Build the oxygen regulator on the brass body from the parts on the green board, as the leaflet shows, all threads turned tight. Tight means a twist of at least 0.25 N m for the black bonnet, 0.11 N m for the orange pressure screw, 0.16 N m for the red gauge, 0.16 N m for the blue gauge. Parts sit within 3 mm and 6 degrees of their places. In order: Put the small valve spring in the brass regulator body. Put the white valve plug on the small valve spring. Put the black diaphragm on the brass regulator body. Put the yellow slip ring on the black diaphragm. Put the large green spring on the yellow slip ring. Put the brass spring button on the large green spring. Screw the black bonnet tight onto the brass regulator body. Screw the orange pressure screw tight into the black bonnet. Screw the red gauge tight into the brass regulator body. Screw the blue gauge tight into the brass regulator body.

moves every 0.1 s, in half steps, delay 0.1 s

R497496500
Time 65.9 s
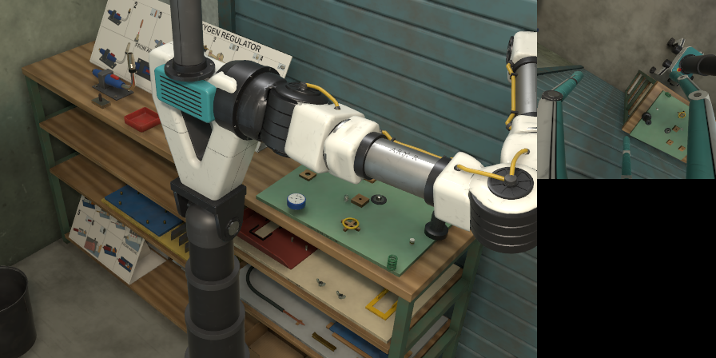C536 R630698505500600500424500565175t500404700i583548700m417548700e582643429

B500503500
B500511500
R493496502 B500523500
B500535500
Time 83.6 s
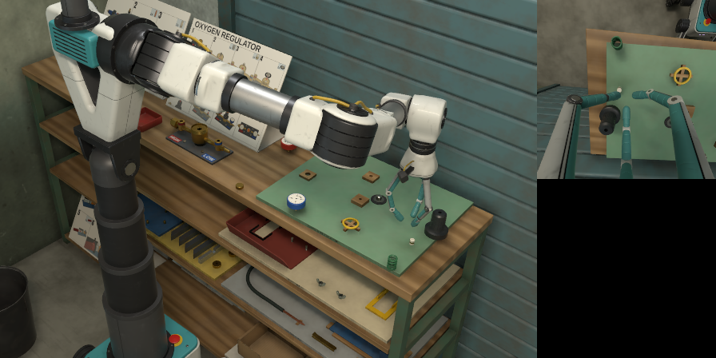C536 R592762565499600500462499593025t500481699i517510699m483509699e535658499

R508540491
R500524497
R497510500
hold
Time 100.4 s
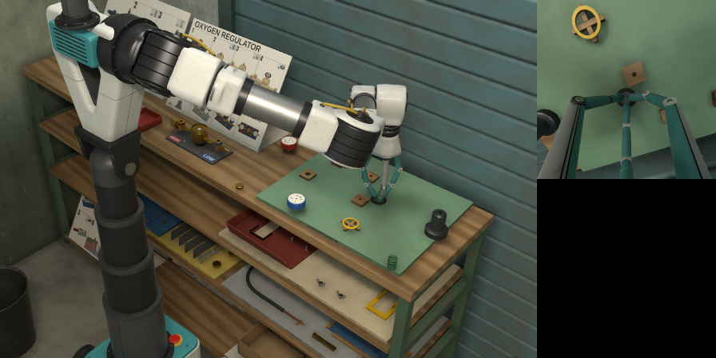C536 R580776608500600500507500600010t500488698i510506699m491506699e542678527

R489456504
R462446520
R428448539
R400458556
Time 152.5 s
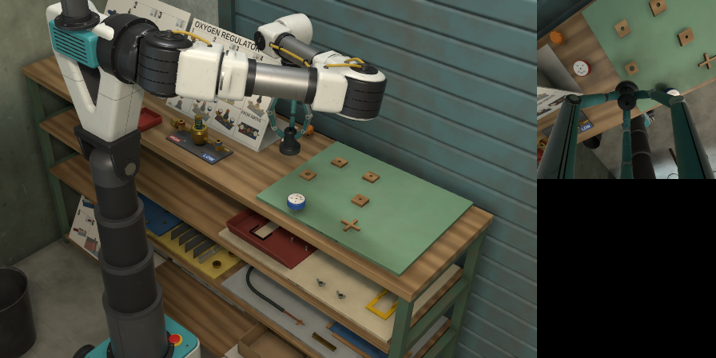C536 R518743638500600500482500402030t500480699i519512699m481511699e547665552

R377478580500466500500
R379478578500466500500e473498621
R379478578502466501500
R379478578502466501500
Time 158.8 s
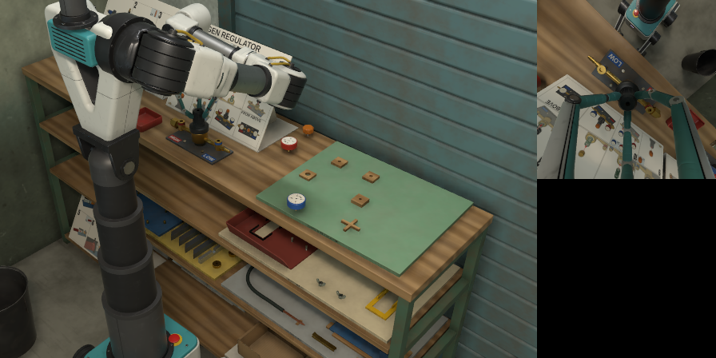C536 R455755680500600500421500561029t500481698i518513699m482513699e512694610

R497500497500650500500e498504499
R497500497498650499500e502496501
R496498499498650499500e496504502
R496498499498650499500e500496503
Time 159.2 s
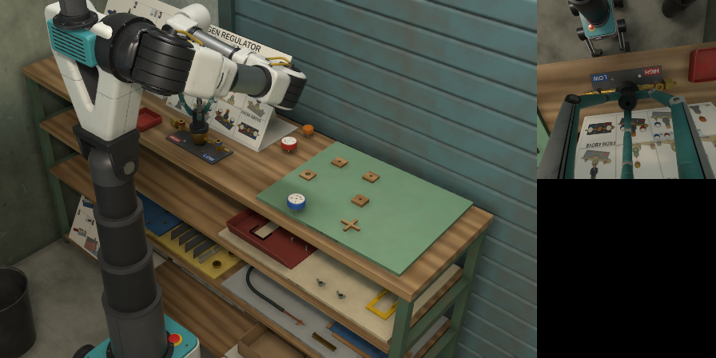C536 R454755680500600500483500599029t500481698i519512699m483513699e512694609

R496500499500650500500e496506499
R496500499500650500500i472486490m524484490e502496501
R496498499500650500500e496506499
R497498500500650500500
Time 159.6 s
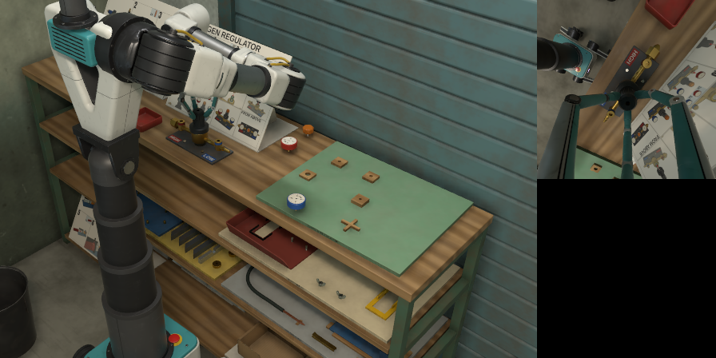C536 R454755680500600500571500570029t500481698i519512699m483513699e512694610

R496500502500648500500
R497500500500642500500e471544491
R497500500498602499500i471486489
R497498500498558499500
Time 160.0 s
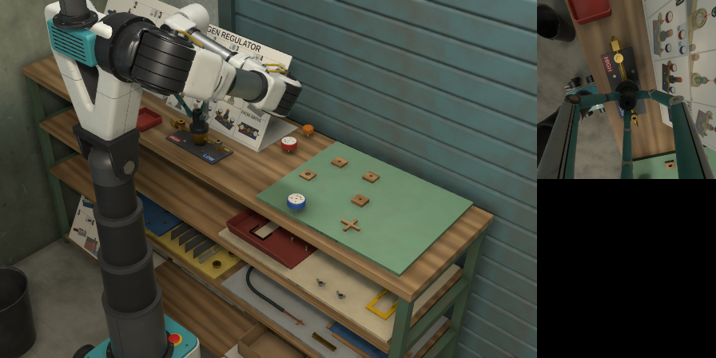C536 R454755680500600500600500494029t500481698i519512700m482512699e509699609

hold
hold
hold
hold
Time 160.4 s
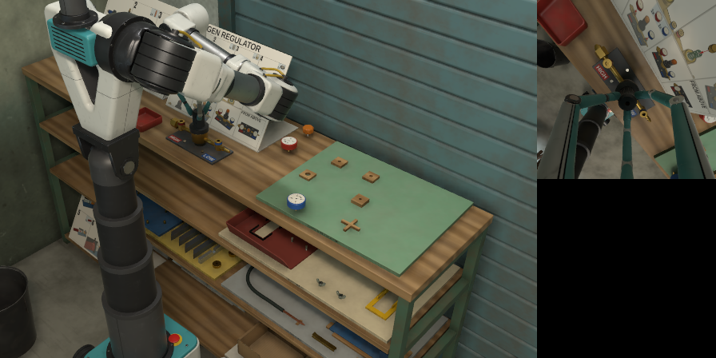C536 R454755681500600500595500469029t500481698i519513700m482512699e507701609

R497500497500498500500t500510497i485493496m513492496
R498500499500496500500t500499500i500500501m500500501
R498500499500490500500i501500500m499500500
R498500499500478500500t500499500i501501500m499501500
R498498499500440500500t500499499i501501499m499501499
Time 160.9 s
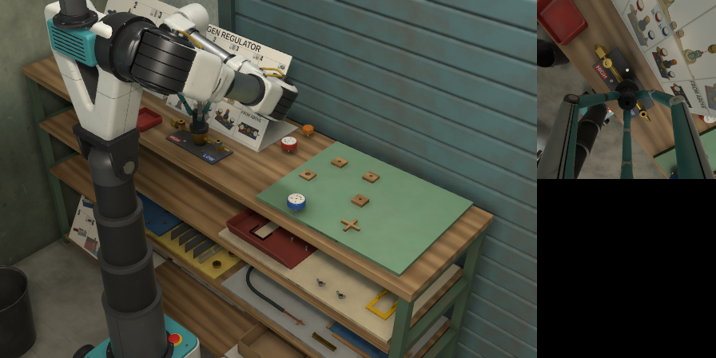C536 R454755680500600500596500471033t500479698i520513700m481513700e507701609

R498496499500402500500t500498500i502501500m498502500
R500496500500374500500t500497500i503502500m497502500e531452510
R500496500500362500500t500497500
R499496502499358502500t500498500i502501500m498501500
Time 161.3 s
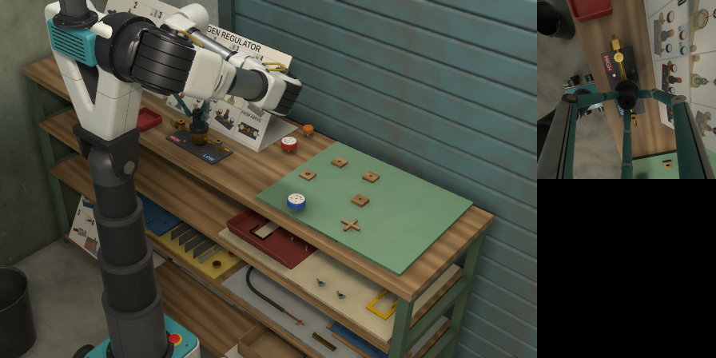C536 R454755680501600500599499516038t500476698i522515700m479514699e510697609

R497496500499356502500t500498501i501499500m498500500
R497498500499356502500t500498501e522450511
R498498499500356500500m499499500
R498498499500356500500
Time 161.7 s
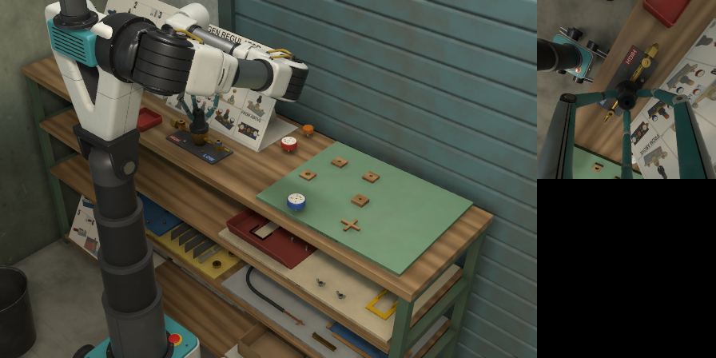C536 R454755680500600500556500583043t500473699i524515700m476515699e514689612

R497498500500358500500
R496498499499358502500
R497498500500356500500t500499500e511458509
R497498500500356500500
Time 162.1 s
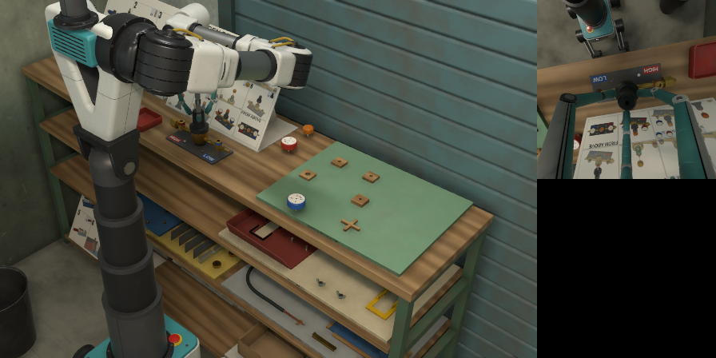C536 R454755680500600500479500598043t500473699i524515700m476514699e516682613

R497498500500356500500
R496498499500356500500
R496498499500356500500
R497498500500356500500
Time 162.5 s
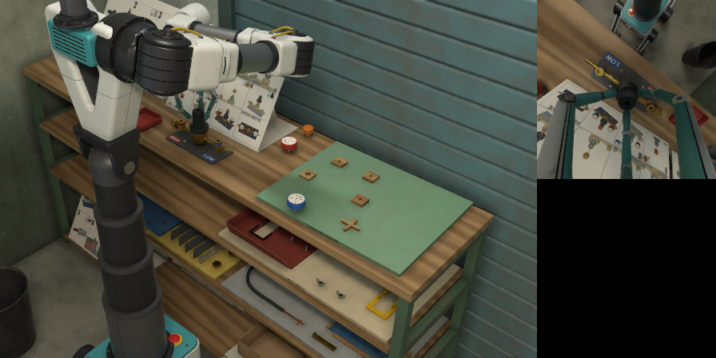C536 R454755680500600500420500559044t500472699i524515700m476514699e518675615

R497498500500356500500e502464510
R497498500500356500500
R497498500500356500500
R498498499500356500500
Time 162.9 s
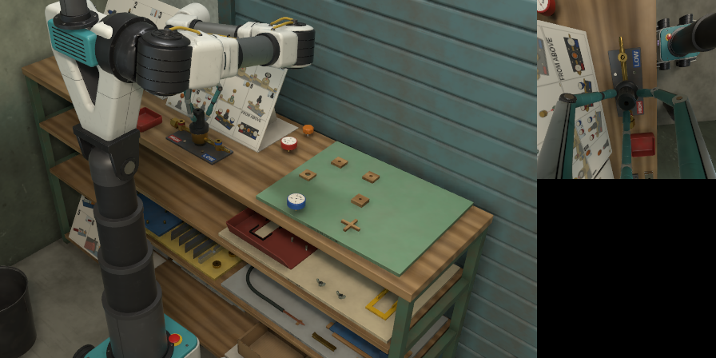C536 R454755680500600500404500472044t500472699i524515700m476514699e518670616

R498498499500356500500
R497498500500356500500
R497498500500364500500e498472509
R497498500500402500500
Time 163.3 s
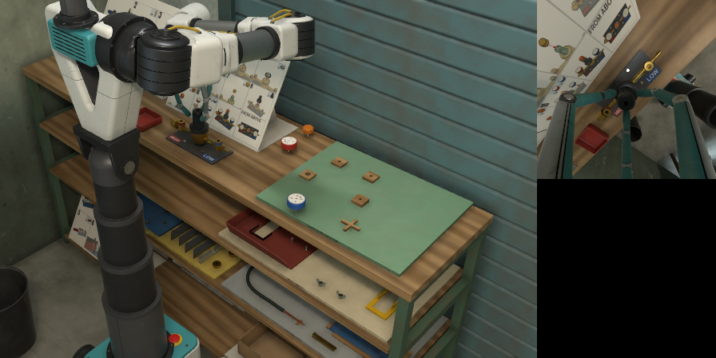C536 R454754680500600500455500411044t500472699i524515700m476514699e518665617

R497498500500446500500
hold
hold
hold
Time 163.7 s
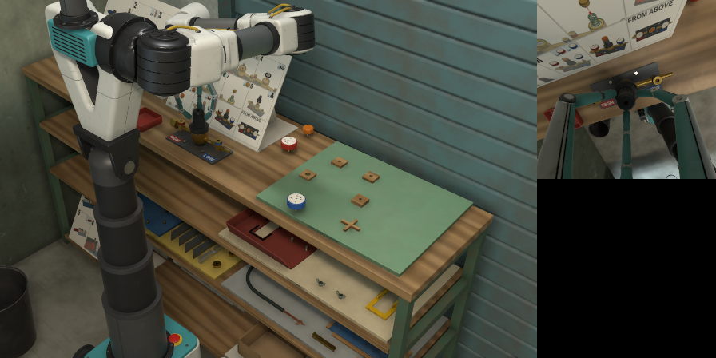C536 R454755680500600500496500400044t500472699i524515700m476514699e518662618

hold
Rt500504500i495497499m504498500
hold
Rt500504501i496497500m504498500
R498498499501502498500t500504500i497497500m504497500
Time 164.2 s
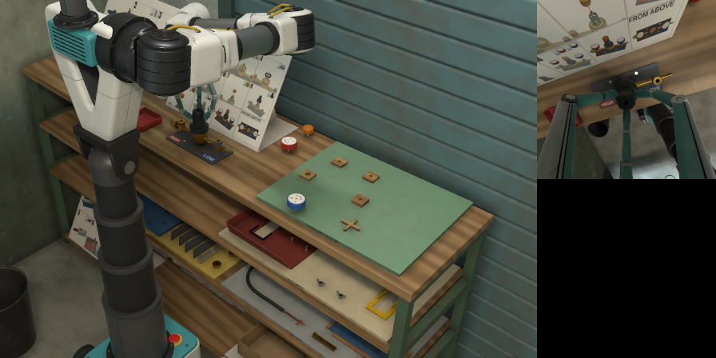C536 R454755680500600500497500400038t500474699i522513699m478513699e518662618

R498498499501506498500t500504500i496498500m504497500
R498498499500516500500t500503499i496498499m504498499
R497500500500552500500t500511496i487492495m514492495
R497500500500594500500t500519494i478487491m523487491
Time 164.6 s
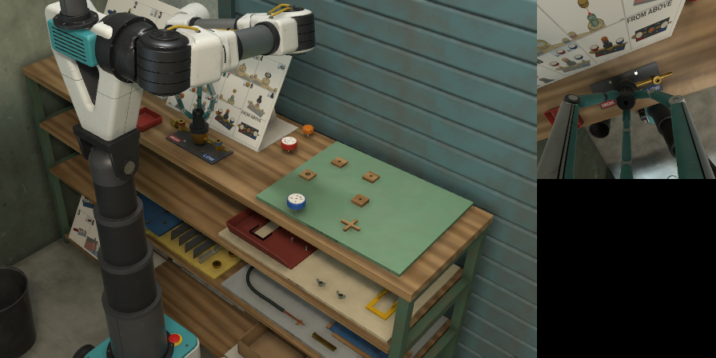C536 R454754680500600500494500400032t500477700i519511700m480511700e518663618

R497498500500624500500t500521493i474486489m525484489
R498498499500638500500i474487490e500524494
R498498499500642500500m523483490
R498498499498644499500t500519494
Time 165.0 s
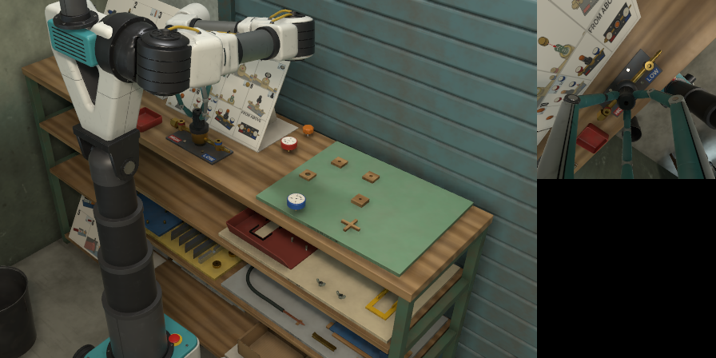C536 R454755680500600500438500421029t500479698i518510699m483512699e518666617

R498498499498646499500
R498498499498646499500
R498498499501646498500e498528493
R498498499501644498500
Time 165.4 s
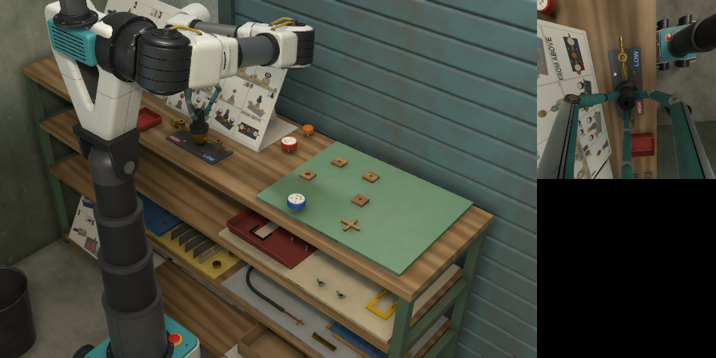C536 R454755680500600499400500492029t500479698i518510699m482511699e518671616

R498498499501644498500
R498498499500644500500
R498498499500646500500
R498498499498646499500e492532494
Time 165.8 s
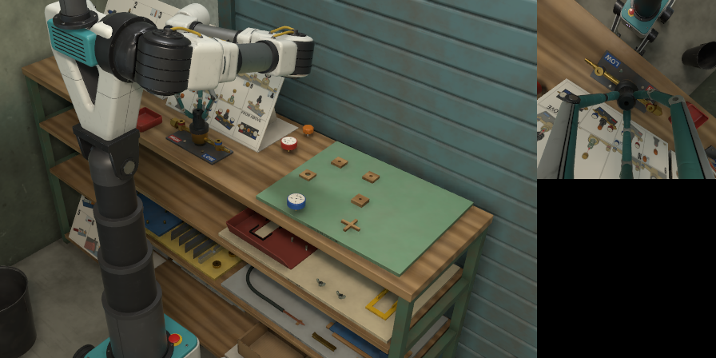C536 R454755680500600500426500567029t500479698i518510699m482512699e518677614

R498498499498646499500
R498498499498644499500
R498498499500644500500i473487489m523482489
R498498499500644500500
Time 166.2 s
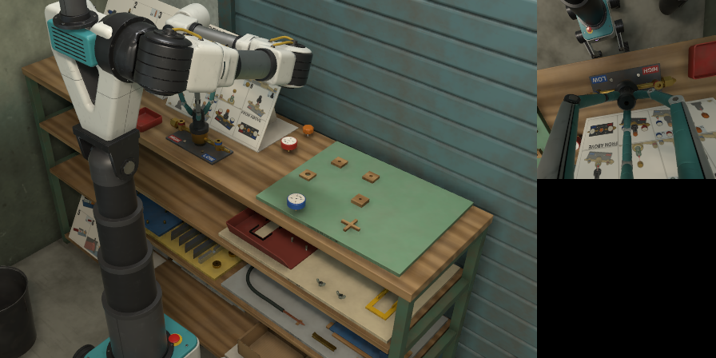C536 R454755680500600500499500600029t500479698i518510699m483512699e516683613

R498498499500644500500
R498498499498644499500e482542490
R498498499498646499500
R497498497500646497500
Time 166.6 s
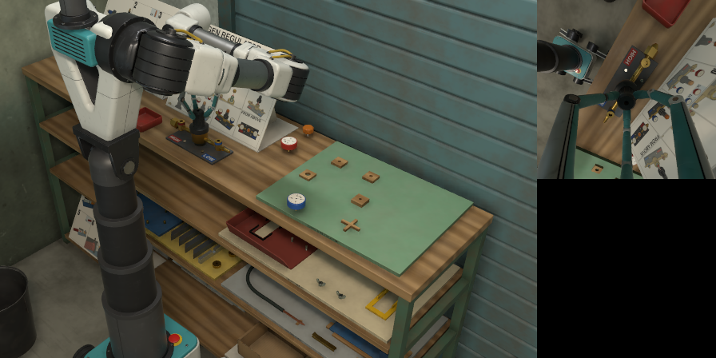C536 R454755681499600500565500576029t500479698i518510699m483511699e514690611

R497498497501646498500
R497498497501638498500e473546488
R498498499500598500500
R498498499500554500500
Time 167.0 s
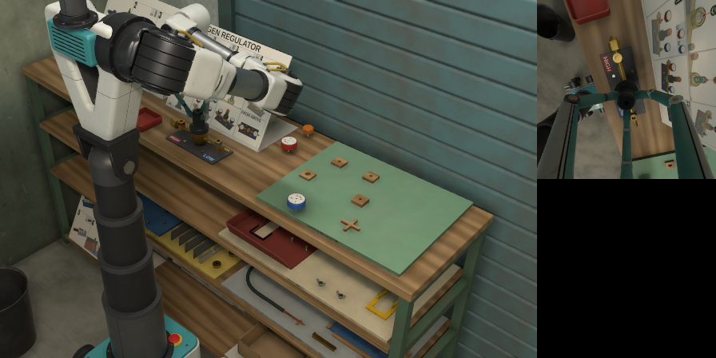C536 R454755680500600500600500494029t500479698i518510699m483511699e509699609

Ri473489489m523483490
hold
hold
hold
